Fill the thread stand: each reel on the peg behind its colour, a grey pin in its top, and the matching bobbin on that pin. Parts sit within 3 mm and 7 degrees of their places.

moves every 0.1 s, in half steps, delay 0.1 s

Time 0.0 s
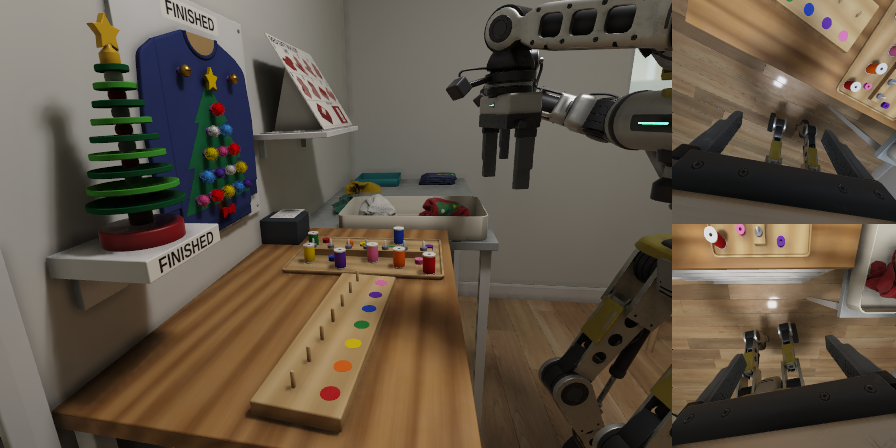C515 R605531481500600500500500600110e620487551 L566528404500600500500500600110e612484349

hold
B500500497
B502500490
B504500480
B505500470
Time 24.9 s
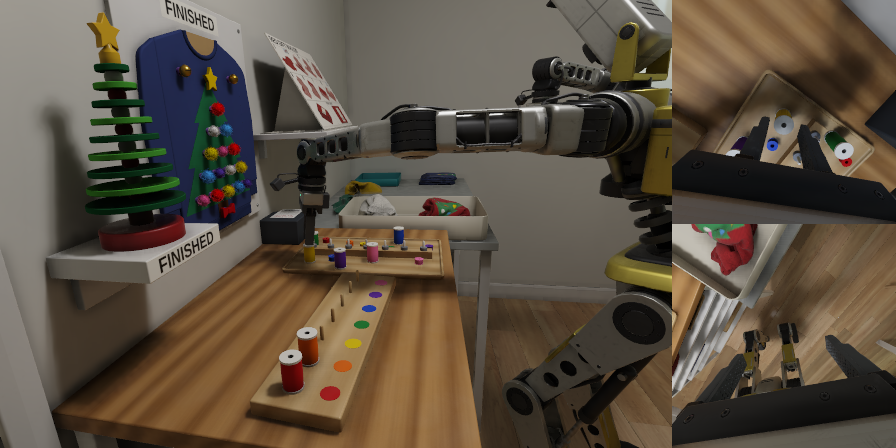C515 R648531538500600500581500558110e714487565 L479574479488599498483500599040e535509429

L500534500
L500532500
L500518500
hold
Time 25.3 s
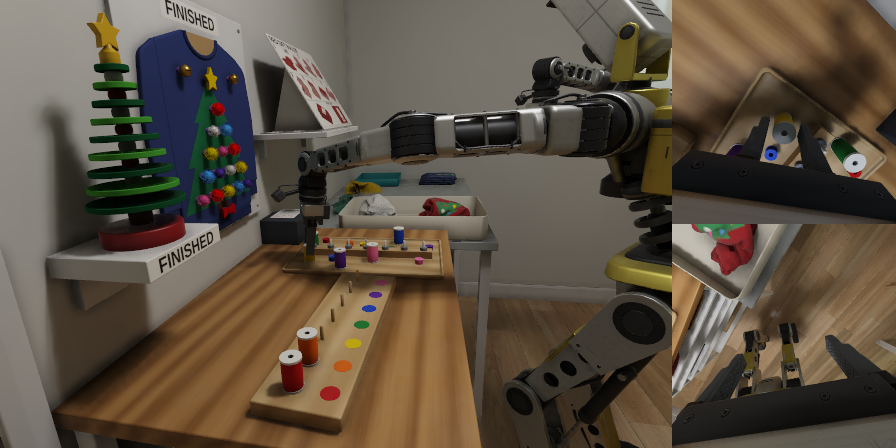C515 R648531538500600500581500558110e714487565 L479581479488599498483500599040e535512430

L500500500
L500500500500500500481
hold
hold
hold
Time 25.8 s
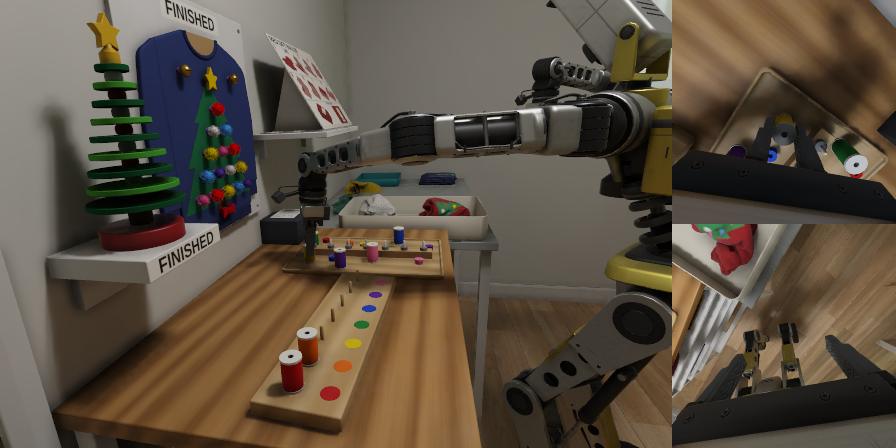C515 R648531538500600500581500558110e714487565 L479581479488599498483500599028e535512430

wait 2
L500482498500500500490
L500464492
L504458460
L510464427
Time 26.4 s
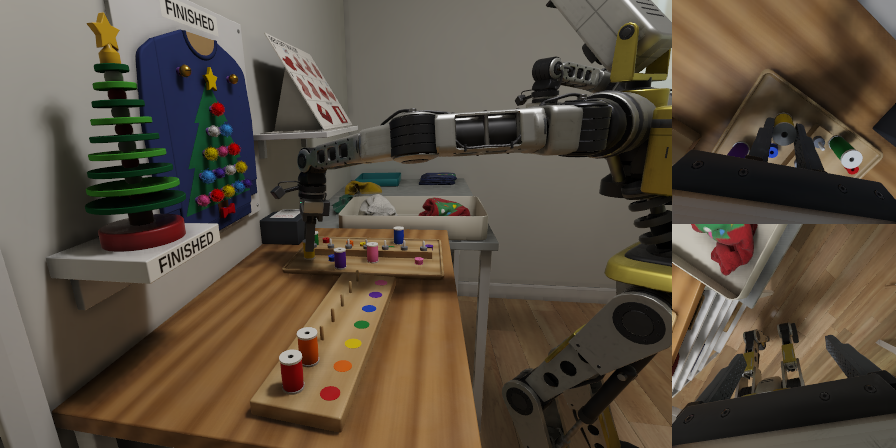C515 R648531538500600500581500558110e714487565 L479577478488599498483500599028e535511429

L512476404
L512488396
L512492394500498498500
L514494393
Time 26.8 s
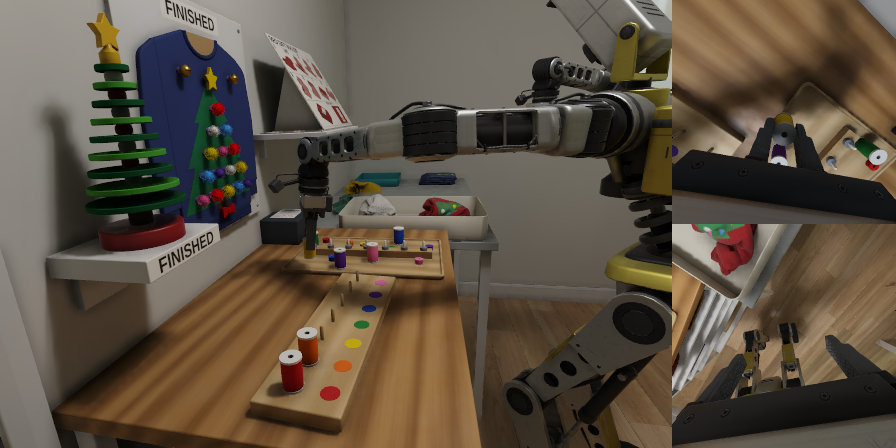C515 R648531538500600500581500558110e714487565 L481572459488599498483500599027e539509409

L512494396498498500500
L512494396498496500500
L512492394
L514492393500498500500e547514438
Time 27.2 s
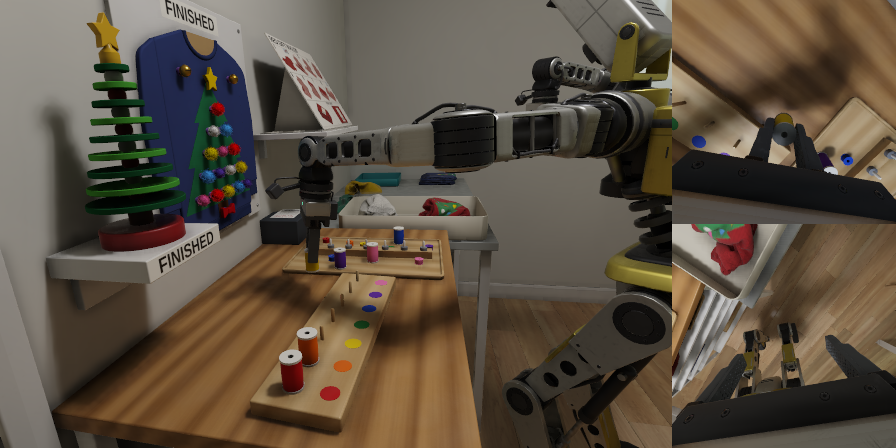C515 R648531538500600500581500558110e714487565 L484570435488599497481500598027e547511391

L514494393500498500500e546520444
L512494394500496500500
L512494394
L512494396
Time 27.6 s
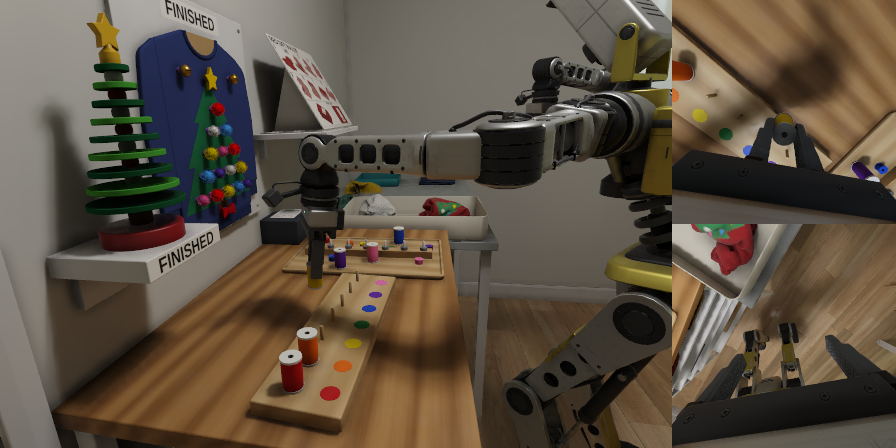C515 R648531538500600500581500558110e714487565 L488569411488599498479500598027e558515378

L513496400e539512468
L510502408500498498500e530512478
L508508435
L505514462
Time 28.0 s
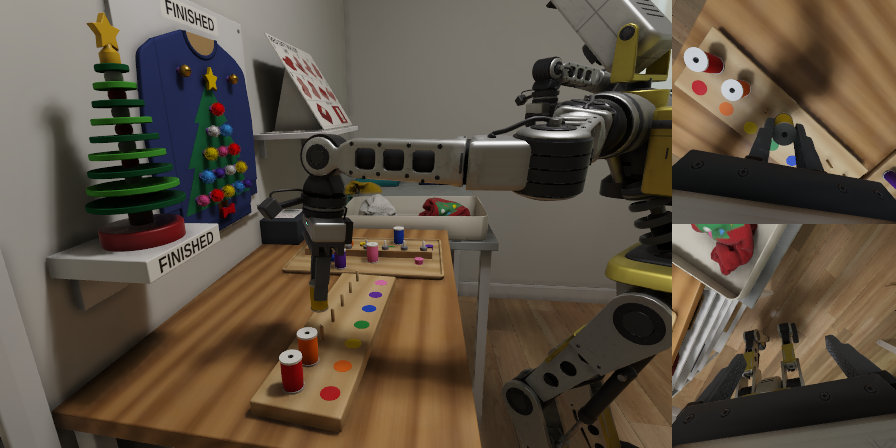C515 R648531537500600500581500558110e714487565 L490568389488599498478500597027e566517371

L500510482
hold
hold
hold
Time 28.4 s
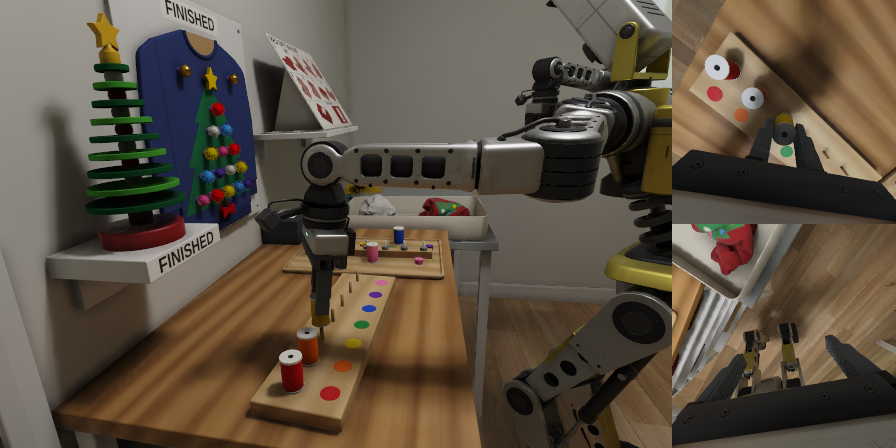C515 R648531538500600500581500558110e714487566 L491570384489599497478500597027e568517370

L500504502
L500512500
L500522500
L500528500
L500528500
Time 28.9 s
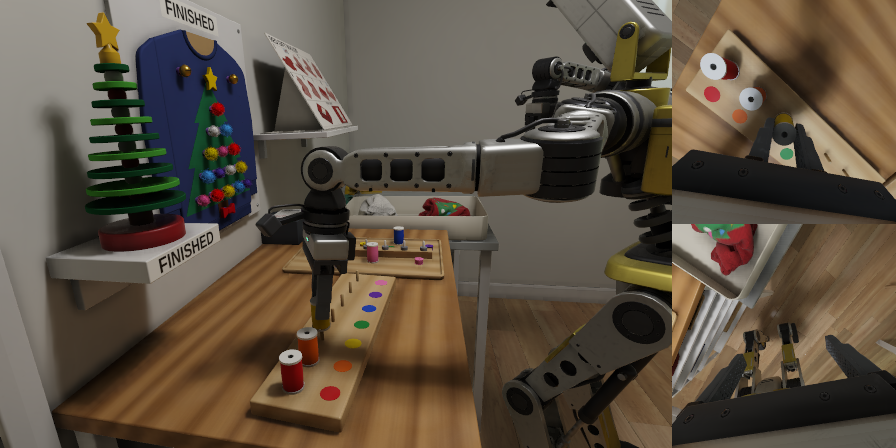C515 R648531538500600500581500558110e714487565 L491573384489599497478500597027e568517370

L500524500
L500514500
hold
hold
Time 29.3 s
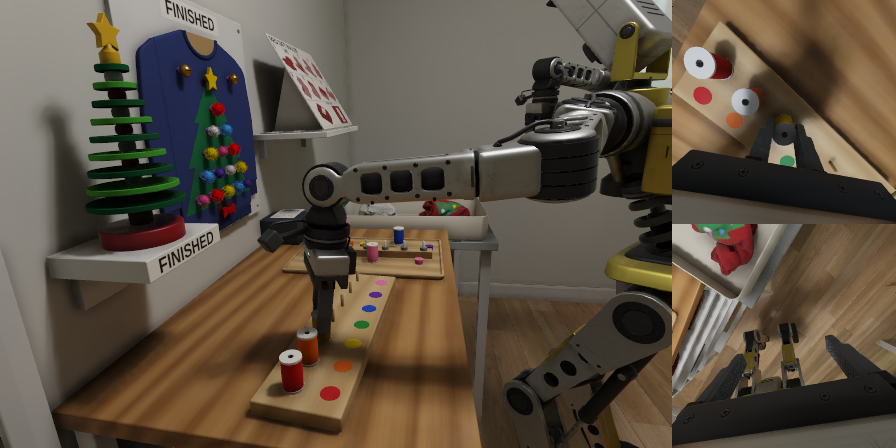C515 R648531538500600500581500558110e714487565 L491577384489599497477500597027e568517370

L500502500500500500513
hold
hold
hold
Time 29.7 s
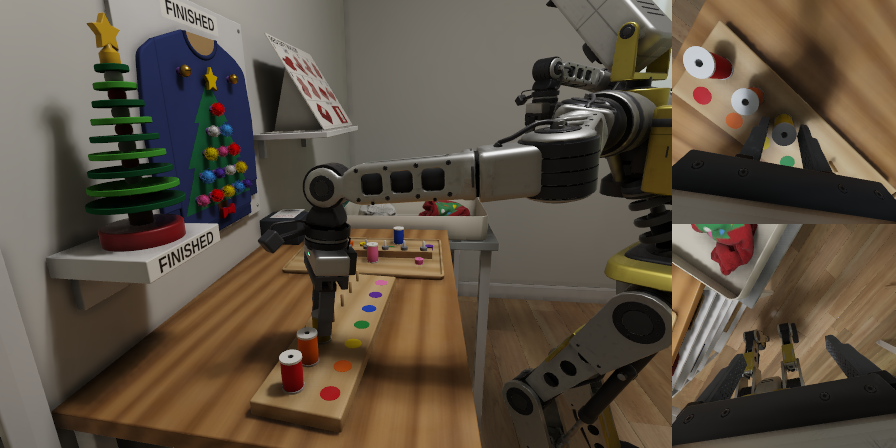C515 R648531538500600500581500558110e714487565 L491578384489599497478500597040e568517370

L500496500
L500480500500500502500
L500462502e504504497
L499436506498500502500e504498497
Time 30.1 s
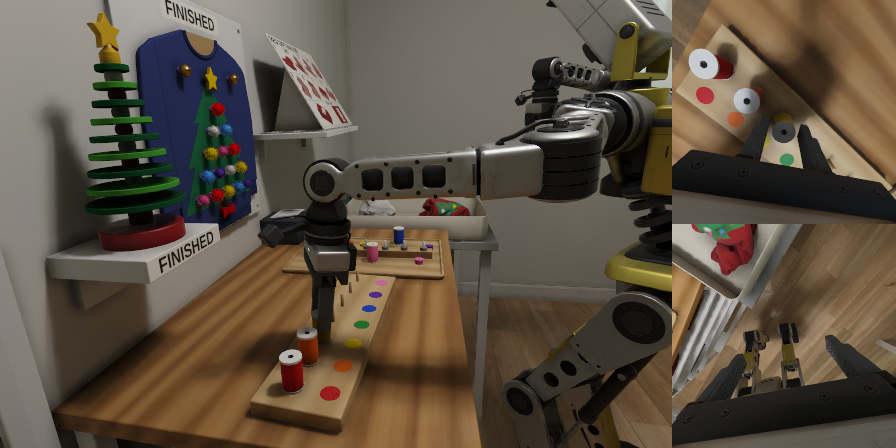C515 R648531538500600500581500558110e714487565 L491575384488599497478500597040e568517370

L498418519499500504500e498492500
L496430552499500504500e489492508
L492456583499502506500e477492517
L492484602499504506500e470492522
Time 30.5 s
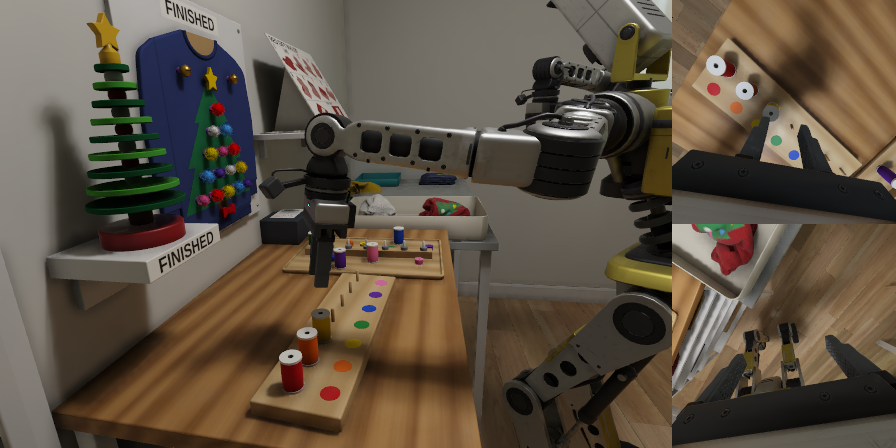C515 R648531537500600500581500558110e714487565 L490560392484599497478500597040e567516370

L492502605500504508500e468492525
L492510605500506508500e469492527
L490512606500508508500e464492534
L491514608500508510500e463492538
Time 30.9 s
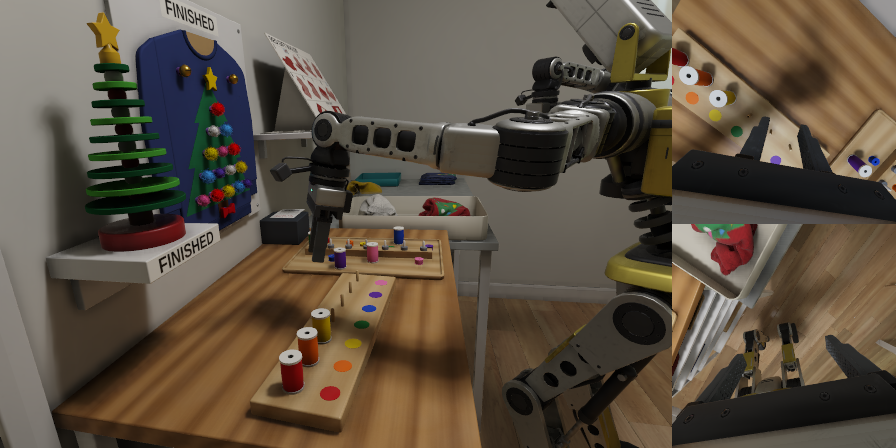C515 R648531538500600500581500558110e714487565 L488560415478598497482499598040e560514376

L491512608500508510500
L492510605500510510500
L492512605500510510500
L492512605500510510500
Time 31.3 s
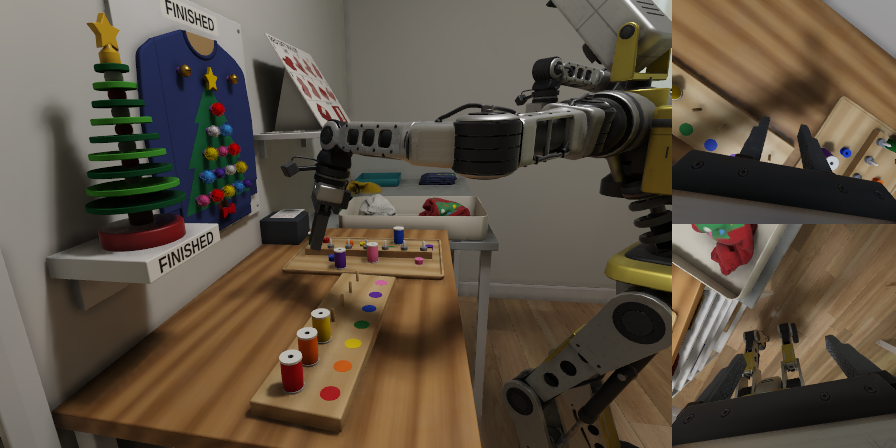C515 R648531538500600500581500558110e714487565 L486562439470595498489499599040e551512385

L490512606500510510500
L490512606500510510500
L492512605500510508500
L492512604499510506500
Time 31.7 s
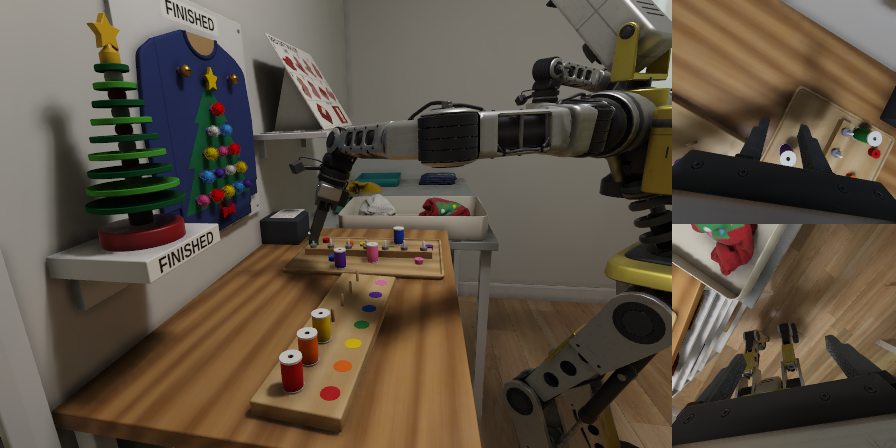C515 R648531538500600500581500558110e714487565 L484565463463593499496499600040e542510400

L490512604499508506500
L490510606499506506500e482492593
L492512605499506506500
L493512601
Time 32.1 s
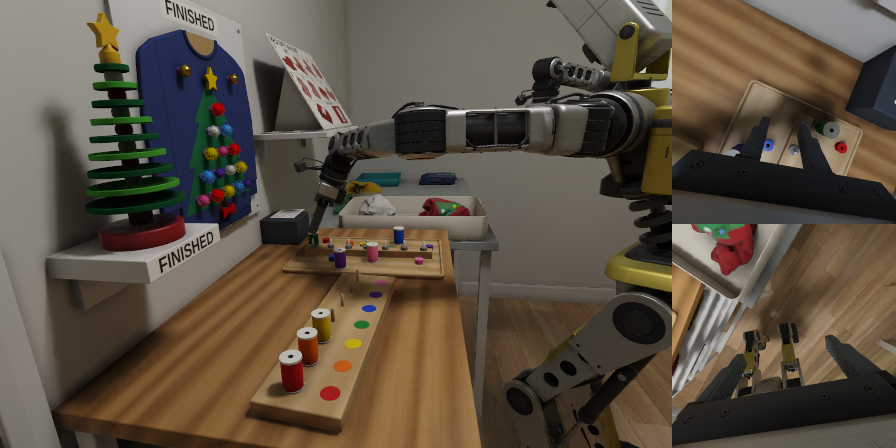C515 R648531538500600500581500558110e714487565 L481568487459591501502500600040e536509419

L493518589500502502500
L494520564
L497520537
L499512515
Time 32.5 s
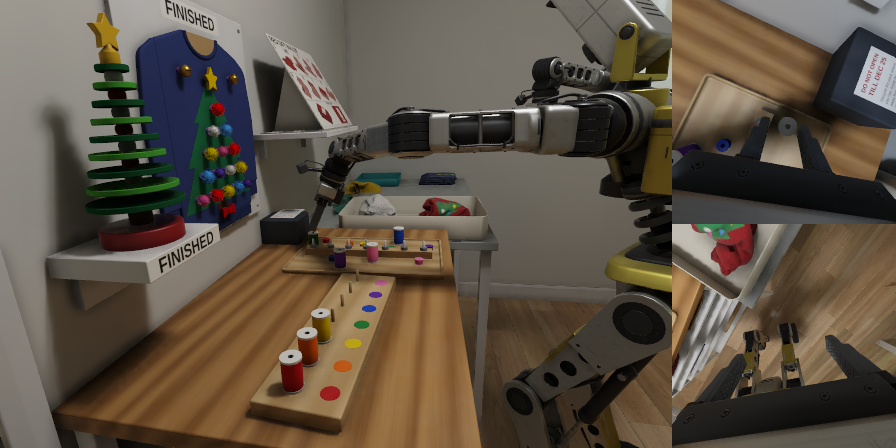C515 R648531538500600500581500558110e714487565 L480572504458591501503501600040e536510439

hold
hold
L500500500
hold
L500508500
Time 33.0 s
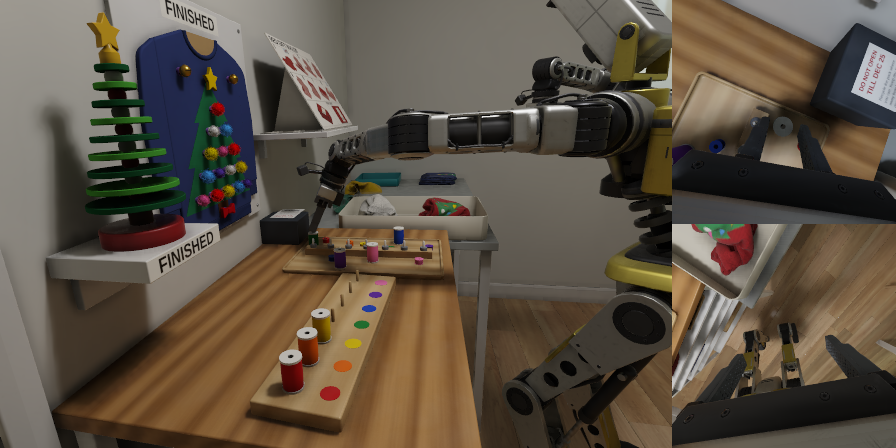C515 R648531538500600500581500558110e714487565 L480573505458591501503500600040e536511441

L500522500
L500532500
L500534500
L500524498
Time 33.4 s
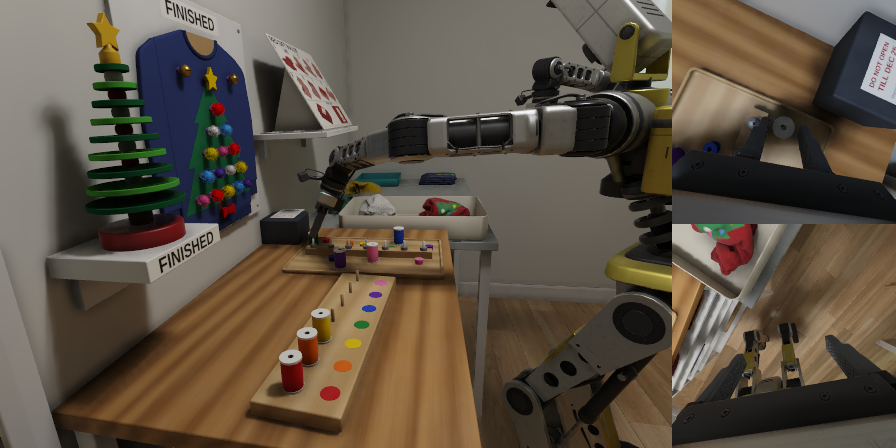C515 R648531538500600500581500558110e714487565 L480578505458591501503500600040e536513442

L500512500
hold
L500500500
L500498498500500500481
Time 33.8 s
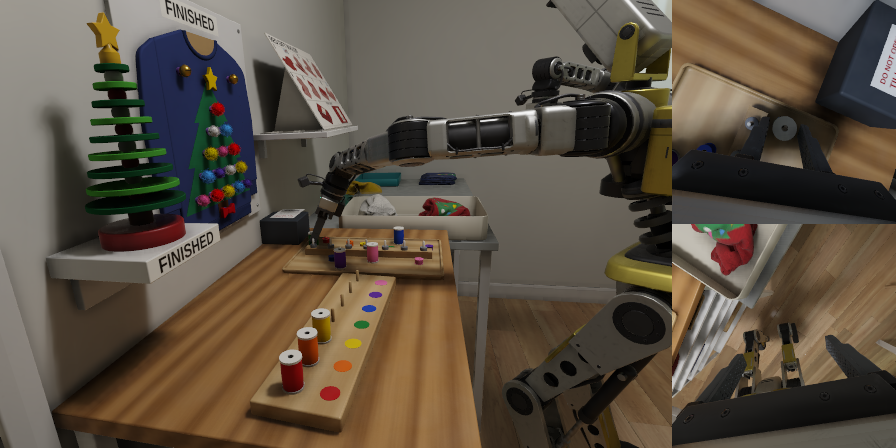C515 R648531538500600500581500558110e714487565 L480581505458591501503500600040e536514442

hold
L500500500
hold
hold
L500500500500500500490
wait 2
L500482500
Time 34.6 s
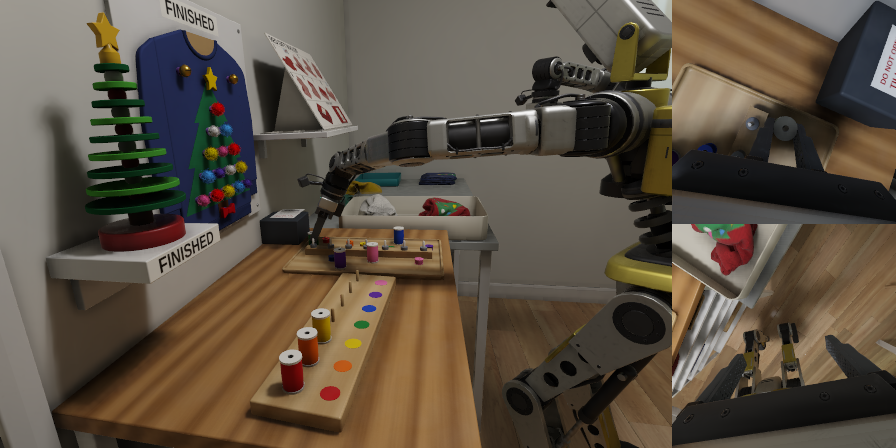C515 R648531538500600500581500558110e714487565 L480581505458591501503500600027e536514442

L500460500
L501432494
L502418481
L507428452
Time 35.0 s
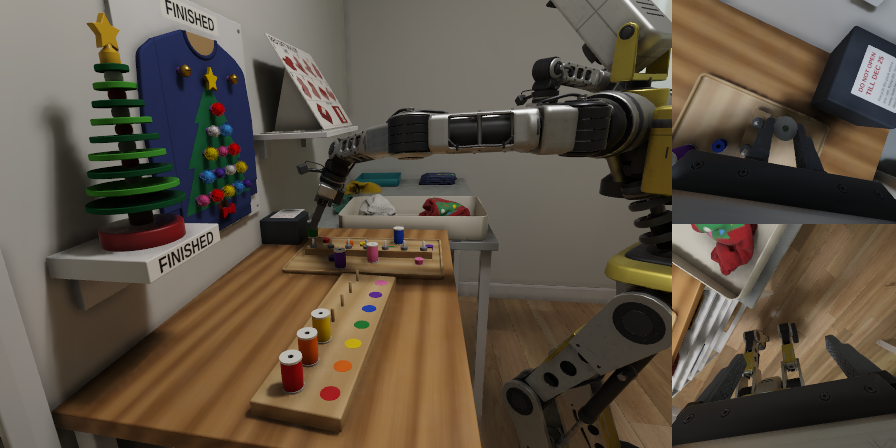C515 R648531538500600500581500558110e714487565 L480570504458591501503500600027e536511440

L511450420
L511476402
L512496398500502500500
L514506395
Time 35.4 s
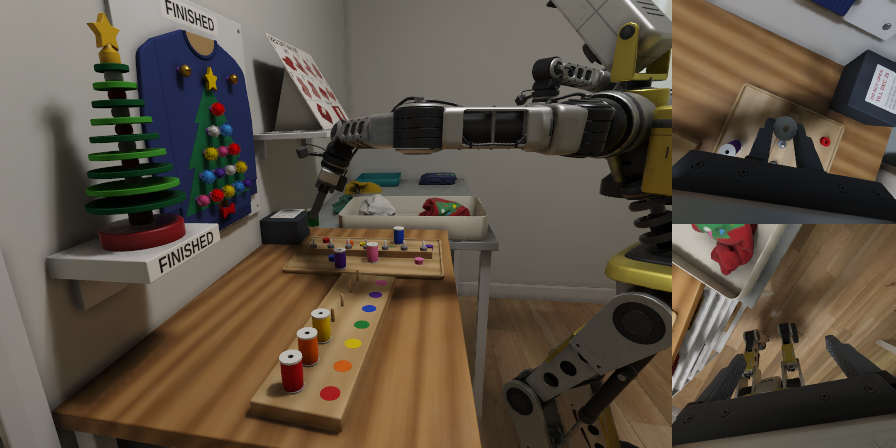C515 R648531537500600500581500558110e714487565 L483560486458591502504500600027e536507423

L514508393
L514508395500502498500
L514508395
L514508395500502500500
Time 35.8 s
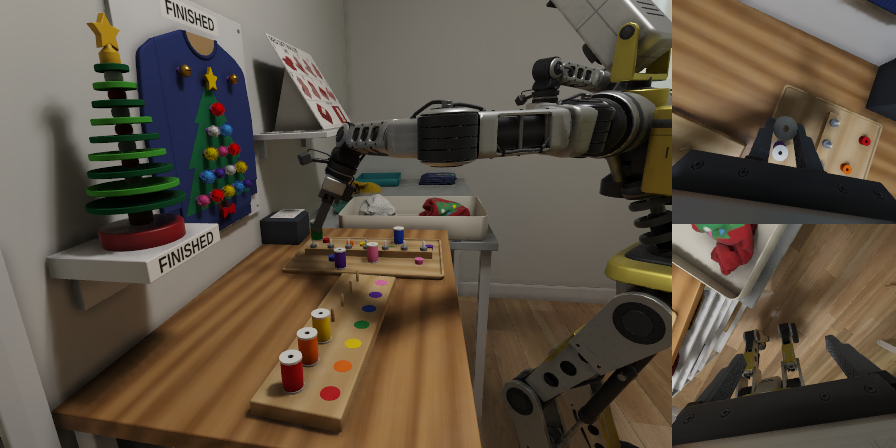C515 R648531538500600500581500558110e714487565 L486562462458591503505500600027e542509400

L514508395498502500500
L514506395e561518425
L512506396500502500500e562522431
L514508395e567520436
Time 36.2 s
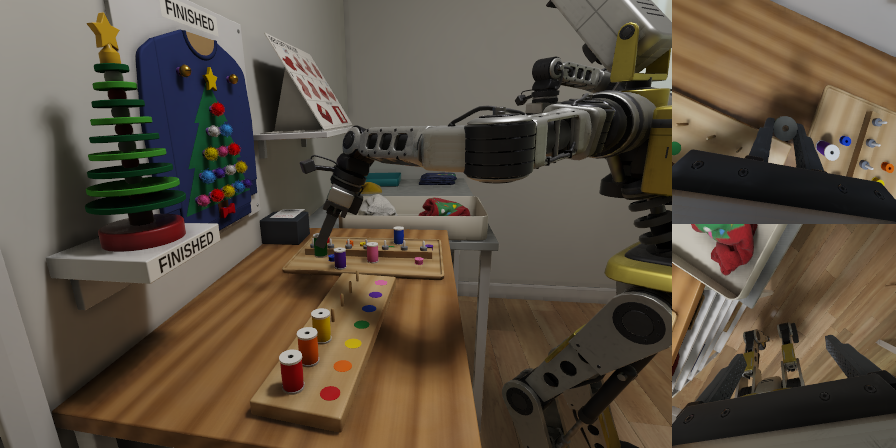C515 R648531538500600500581500558110e714487565 L489563439457590503507500600027e554513382

L514508395500502498500e566516444
L512506396e566518452
L512508396
L513510402500500500500
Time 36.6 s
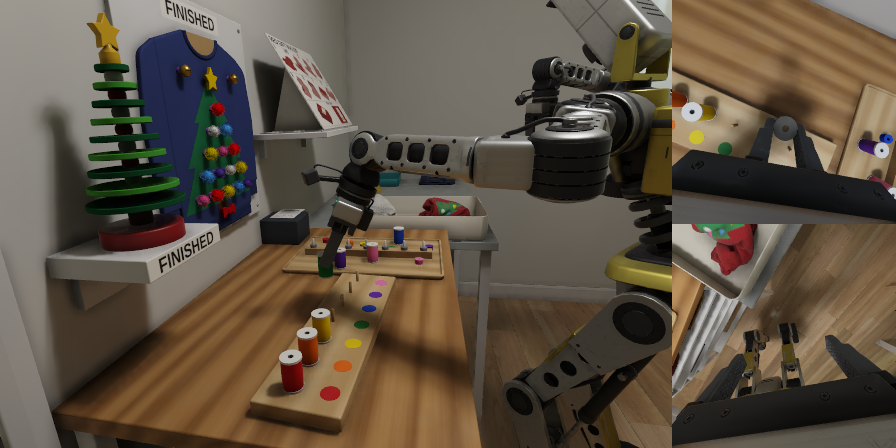C515 R648531538500600500581500558110e714487565 L493565415458591504508500600027e570517369

L513512410e556510473
L508516435
L503518463
L503512483498500500500
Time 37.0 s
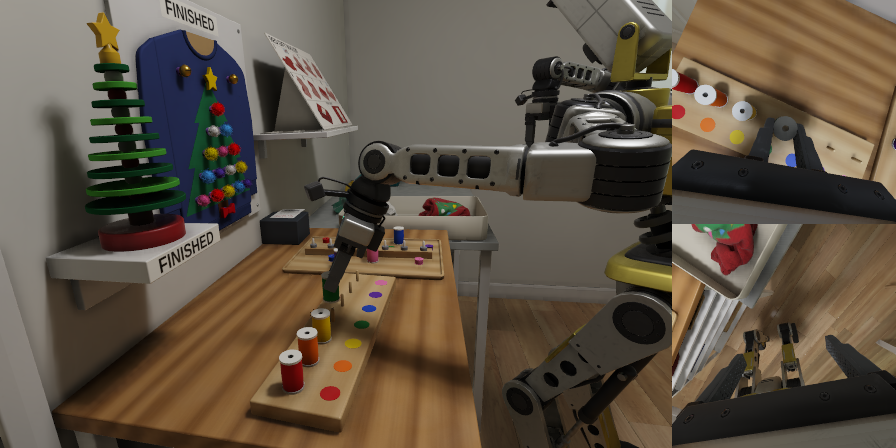C515 R648531537500600500581500558110e714487565 L495568398458591504508500600027e581519363

hold
hold
hold
L498506502
L500512500
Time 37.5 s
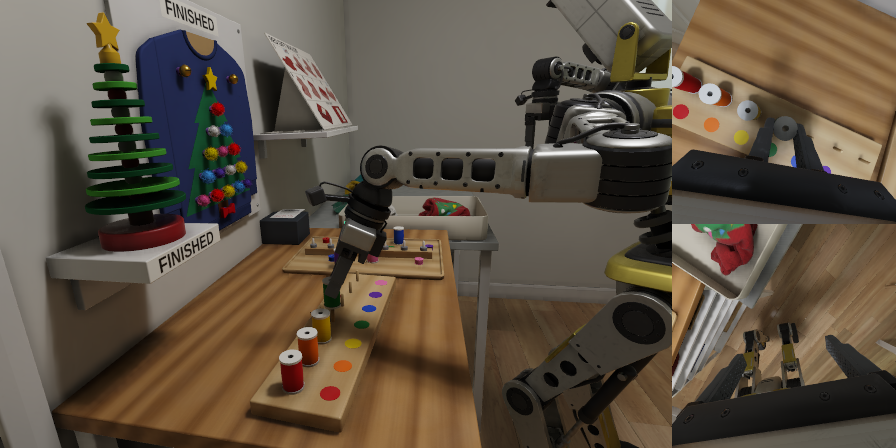C515 R648531538500600500581500558110e714487565 L495569397458591503509500600027e583519362

L500520500
L500528500
L500528500
L500526500e498512502
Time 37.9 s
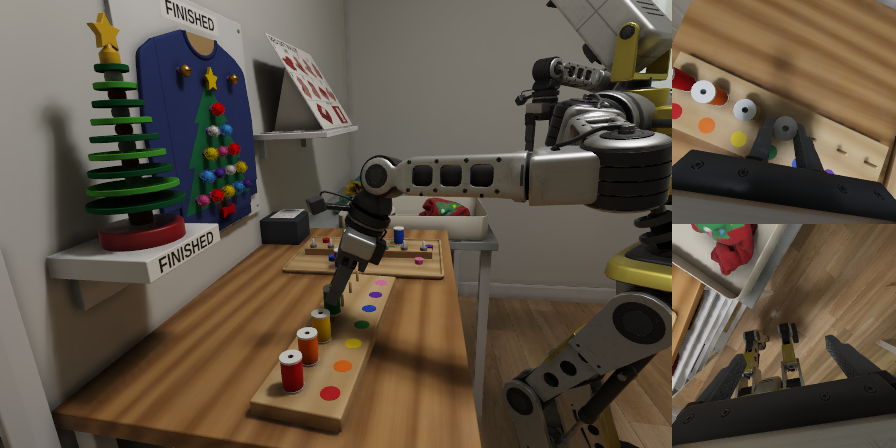C515 R648531538500600500581500558110e714487565 L495573397458591503508500600027e582519362

Le498512502
L500504500
hold
hold
L500502500500500500513
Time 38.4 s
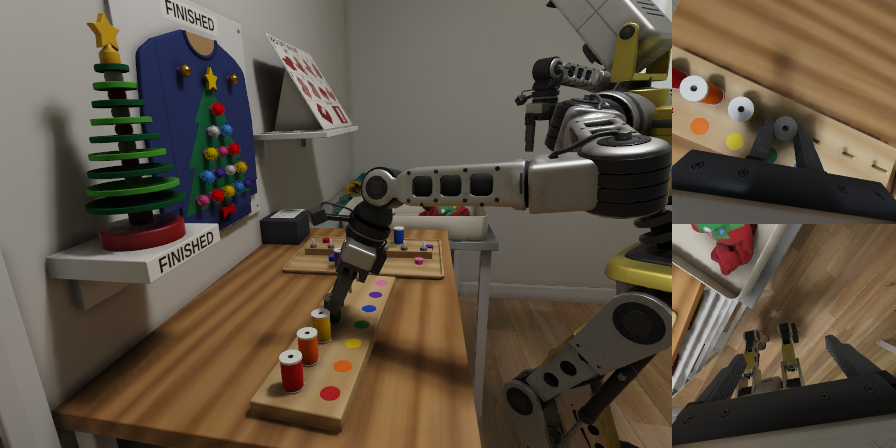C515 R648531538500600500581500558110e714487565 L495577397458591503508500600027e582521363

hold
L500500500
hold
L500490500
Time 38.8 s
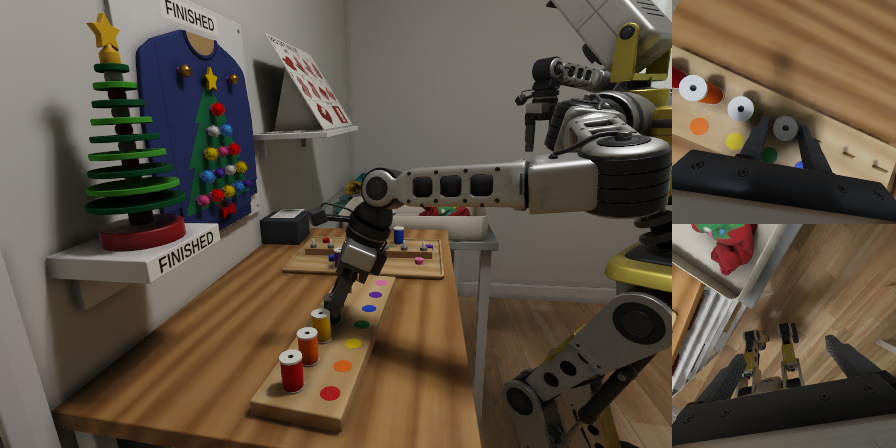C515 R648531538500600500581500558110e714487565 L495577397458591503508500600040e582521363

L500474500500500498500
L501450504
L504426509501500496500e492486502
L512424528501500494500e487492505
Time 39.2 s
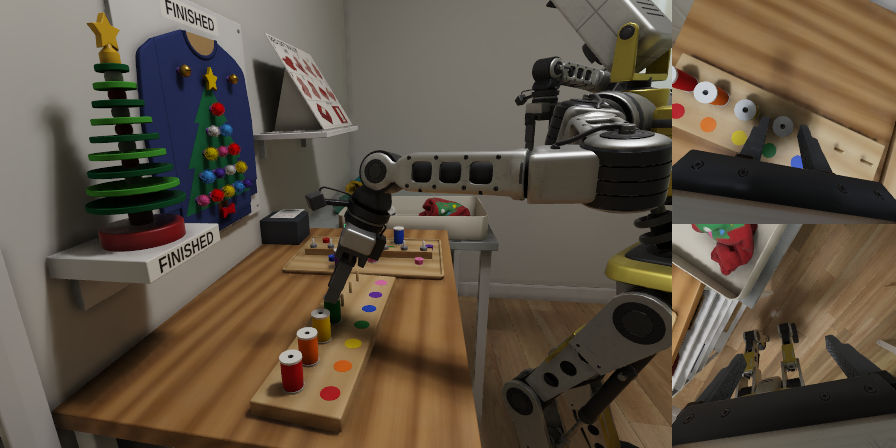C515 R648531538500600500581500558110e714487565 L495569398459591503508500600040e582519362

L524442560499502494500
L533468583499502494500
L539492592498502492500
L539508594498502490500e454494525
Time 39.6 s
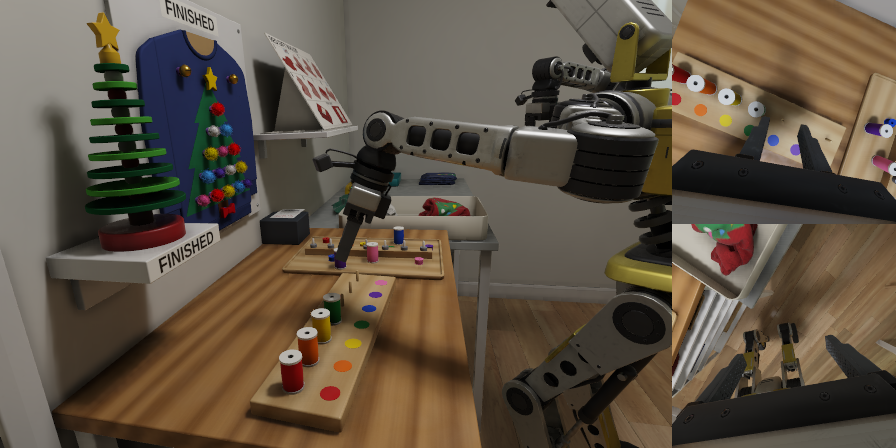C515 R648531538500600500581500558110e714487565 L501558412463593503509500600040e578516364

L539514594498502490500e452498528
L539514596498502490500e447490533
L541514596500504490500e443486542
L541514596500504490500e442490548
